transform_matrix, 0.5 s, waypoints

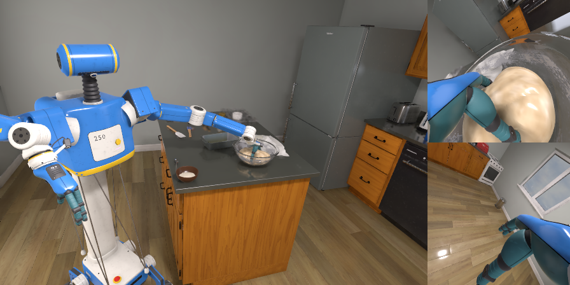R 457 -338 299, 0 1 -100, 100 0 0, 96, tips 15 -12 123, 21 106 124, 4 106 125. L 495 761 41, 2 3 -100, 10 -100 -2, 96, tips 16 12 122, 20 -102 125, 5 -108 123. Base. Camera 1081 -566 780, -52 75 -42, 81 59 6
right matrix: 0.001 1.000 0.002 0.457 1.000 -0.001 0.007 -0.338 0.007 0.002 -1.000 0.299; gripper: 0.096; thumb: 0.015 -0.012 0.123; index: 0.021 0.106 0.124; middle: 0.004 0.106 0.125
left matrix: 0.995 0.096 0.021 0.495 0.096 -0.995 0.027 0.761 0.024 -0.025 -0.999 0.041; gripper: 0.096; thumb: 0.016 0.012 0.122; index: 0.020 -0.102 0.125; middle: 0.005 -0.108 0.123
base: 0.000 0.000 0.000

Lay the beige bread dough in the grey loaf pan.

right matrix: 0.001 1.000 0.001 0.457 1.000 -0.001 0.006 -0.338 0.006 0.001 -1.000 0.297
left matrix: 0.996 0.094 0.005 0.495 0.094 -0.996 -0.001 0.759 0.005 0.001 -1.000 0.016; gripper: 0.081; thumb: 0.017 -0.027 0.125; index: 0.020 -0.072 0.128; middle: 0.004 -0.088 0.126
